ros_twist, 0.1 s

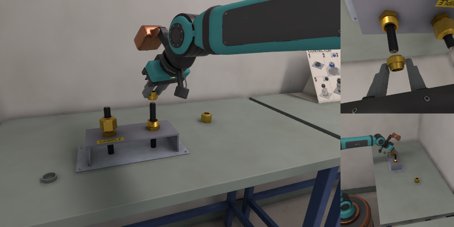R 553 298 182, 60 38 -70, -53 85 0, 32. Camera -74 308 350, 93 -9 -35, -10 -100 1

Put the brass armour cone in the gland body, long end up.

twist: {linear: {x: -0.002, y: -0.002, z: -0.083}, angular: {x: 0.00, y: 0.00, z: 0.00}}
gripper: {position: 0.000}
